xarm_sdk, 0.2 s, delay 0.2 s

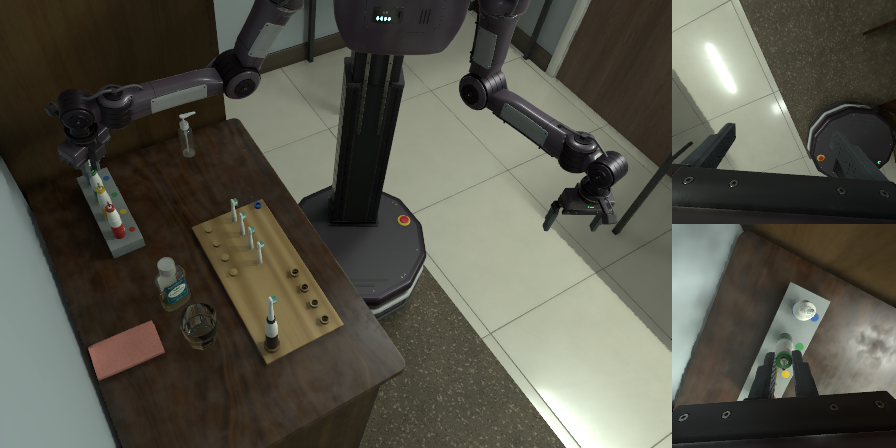R 251 -707 148, -7 -12 -99, -86 51 0, 18. L 375 456 106, 0 0 -100, 0 -100 0, 110. Base. Camera 1217 -239 1256, -59 8 -80, 4 100 7
right.set_servo_cartesian([251.5, -706.9, 148.5, -180.0, -8.0, -120.6])
right.set_gripper_position(138)
left.set_servo_cartesian([375.3, 456.4, 106.3, -180.0, 0.1, 0.0])
left.set_gripper_position(850)
base.move(0.0, 0.0, 0.0)

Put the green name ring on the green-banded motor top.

right.set_servo_cartesian([251.7, -706.0, 148.0, -179.9, -8.0, -120.6])
right.set_gripper_position(231)
left.set_servo_cartesian([375.3, 456.4, 106.4, -180.0, 0.1, 0.0])
